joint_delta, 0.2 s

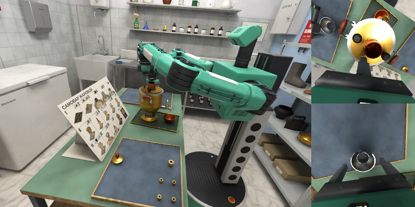R joints 106 47 -111 107 -82 78 -21, 562 -237 89, 0 0 -100, -98 21 0, 102. L joints 105 13 -88 80 104 -97 -103, 606 -11 247, 0 -1 -100, -15 99 -1, 0. Torso joints 536. Base. Camera 557 852 541, -3 -90 -44, -100 0 8

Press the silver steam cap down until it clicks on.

R501500501501501501500500 L504498493497509500498501 B500500500
